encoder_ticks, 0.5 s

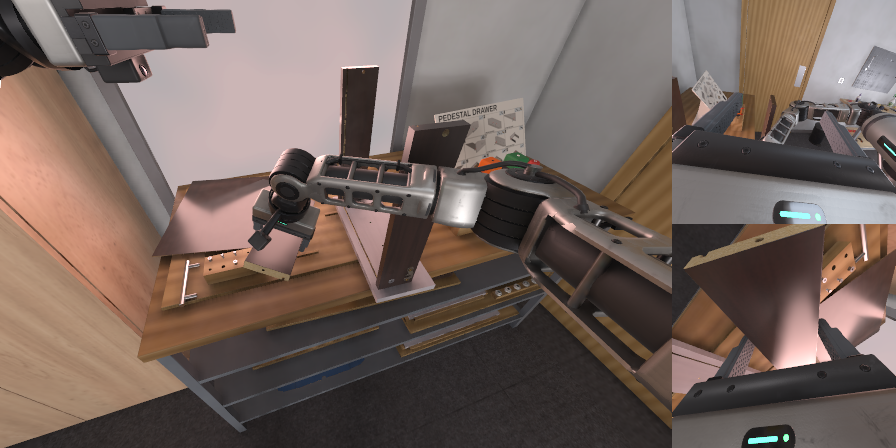R joints 78 8 -87 78 64 -69 -91, 527 68 154, 32 24 -92, 23 92 32, 87. L joints 72 47 -43 97 144 -57 -48, 449 82 520, 0 -100 0, -100 0 0, 110. Torso joints 480. Base. Camera 124 -8 541, 75 -8 -66, -10 -99 0
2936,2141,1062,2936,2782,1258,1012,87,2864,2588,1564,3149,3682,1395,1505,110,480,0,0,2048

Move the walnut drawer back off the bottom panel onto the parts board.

2927,2114,970,2848,2716,1287,829,77,2864,2589,1564,3149,3682,1395,1505,110,480,0,0,2048
